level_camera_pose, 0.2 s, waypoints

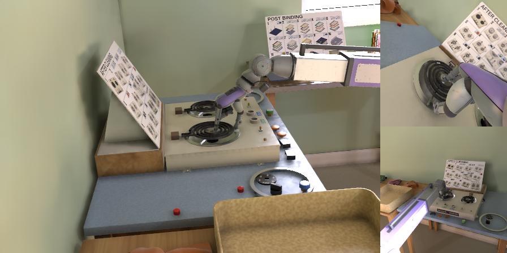R 77 580 1347, -8 100 -3, -98 -8 -19, 28, tips 14 15 122, 15 83 123, 7 32 70, -8 28 64, -18 30 56. Base. Camera 662, -3 39 92, 100 8 0
R519645587492600497402492481028t500500500i500500500m500500500r500500500l500500500 B500500500

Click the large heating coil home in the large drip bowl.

R519642587493600497402492481031t500497500i500501500r500500499l501500501
